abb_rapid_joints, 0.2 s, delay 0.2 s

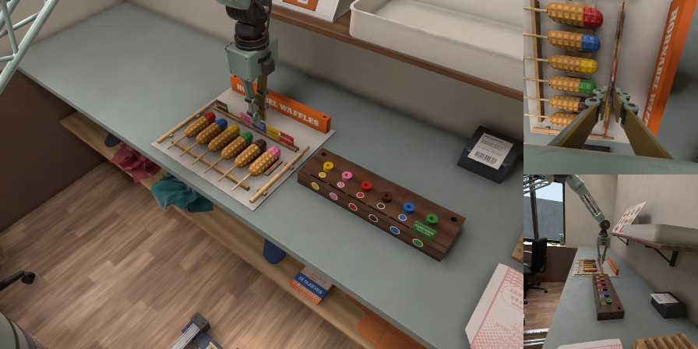R joints -5 55 83 0 42 -84, 933 84 855, 0 0 -100, 100 0 0, 15. Torso joints 154. Camera 252 -576 1622, 48 47 -74, 65 -76 -7
MoveAbsJ [-5.3,55.5,82.7,-0.1,42.1,-84.5], vmax, fine, tool0;
g_MoveTo 15.0;
Set_torso [154.4];

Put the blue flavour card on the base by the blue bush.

MoveAbsJ [-5.3,56.6,82.8,0.0,40.7,-84.7], vmax, fine, tool0;
